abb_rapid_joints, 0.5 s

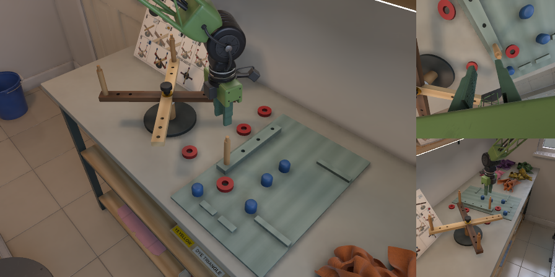R joints 11 40 94 1 45 -15, 889 -163 170, 3 1 -100, 4 -100 -1, 36. Torso joints 666. Base. Camera 562 -791 773, 30 66 -69, 90 -43 -2
MoveAbsJ [11.3,39.7,94.4,1.1,44.6,-14.6], vmax, fine, tool0;
g_MoveTo 35.5;
Set_torso [666.1];
Set_base [0.0,0.0,0.0];

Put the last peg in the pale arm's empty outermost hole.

MoveAbsJ [13.1,41.6,93.6,0.0,45.1,-15.7], vmax, fine, tool0;
Set_base [0.0,0.1,0.0];
